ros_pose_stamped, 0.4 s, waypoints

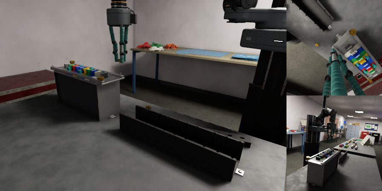R 691 -197 267, -1 0 -100, 88 47 -1, 23. Base. Camera 893 591 408, -34 -87 -36, -93 36 2
pose: {position: {x: 0.6912, y: -0.1970, z: 0.2671}, orientation: {x: -0.514, y: -0.858, z: 0.004, w: 0.004}}
gripper: {position: 0.0235}
base: {forward: 0.0000, left: 0.0000, turn_left: 0.000}

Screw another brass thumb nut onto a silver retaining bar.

pose: {position: {x: 0.6930, y: -0.1978, z: 0.2622}, orientation: {x: -0.515, y: -0.857, z: 0.004, w: 0.002}}
gripper: {position: 0.0001}
base: {forward: 0.0001, left: -0.0001, turn_left: 0.000}
